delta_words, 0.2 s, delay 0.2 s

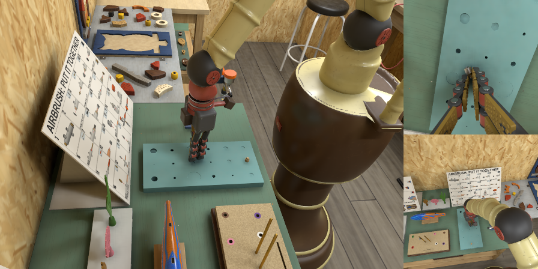R 47 671 639, 1 100 0, 40 -1 -92, 6. Base. Camera 713, 7 68 73, 100 -10 0

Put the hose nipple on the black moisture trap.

R left 1 up 7 ccw 1 tipleft 1 close 6 B500500500
